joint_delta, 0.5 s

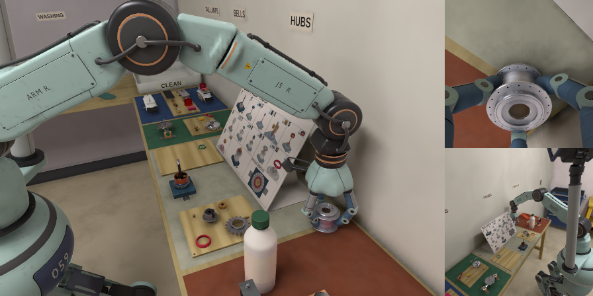R joints -5 50 62 0 54 -24, 630 56 26, 5 1 -100, 88 48 5, 38, tips 0 -27 146, 23 14 146, -23 13 147. Torso joints 146. Base. Camera 426 -438 490, -3 87 -48, 100 0 -6

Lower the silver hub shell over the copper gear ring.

R501430563500507499485t500511496i487492494m514492494 B500500500
